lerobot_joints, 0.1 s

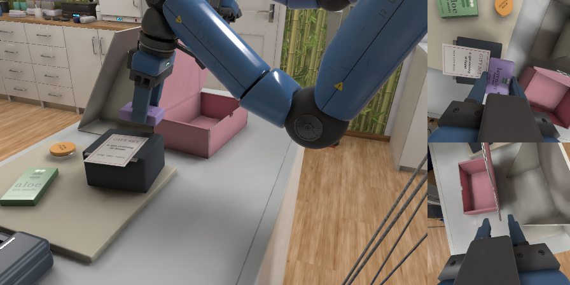R joints -5 56 48 33 -107 -90, 689 -42 210, -13 52 -85, 97 24 0, 40. L joints 12 17 111 -3 -113 14, 535 327 137, 23 10 -97, 47 -88 2, 49. Torso joints 762. Base. Camera 19 720 381, 58 -68 -44, -75 -66 3
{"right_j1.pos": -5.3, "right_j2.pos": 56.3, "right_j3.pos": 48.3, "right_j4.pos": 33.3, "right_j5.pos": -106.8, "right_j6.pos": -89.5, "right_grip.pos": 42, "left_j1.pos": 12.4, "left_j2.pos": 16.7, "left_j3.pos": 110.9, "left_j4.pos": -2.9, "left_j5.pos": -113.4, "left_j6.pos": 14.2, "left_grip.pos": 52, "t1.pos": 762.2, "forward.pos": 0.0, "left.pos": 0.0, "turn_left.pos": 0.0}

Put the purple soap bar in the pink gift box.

{"right_j1.pos": -5.3, "right_j2.pos": 56.3, "right_j3.pos": 48.3, "right_j4.pos": 33.3, "right_j5.pos": -106.7, "right_j6.pos": -89.5, "right_grip.pos": 42, "left_j1.pos": 6.8, "left_j2.pos": 15.9, "left_j3.pos": 112.0, "left_j4.pos": -1.3, "left_j5.pos": -113.6, "left_j6.pos": 7.5, "left_grip.pos": 39, "t1.pos": 762.3, "forward.pos": 0.1, "left.pos": 0.1, "turn_left.pos": 0.0}
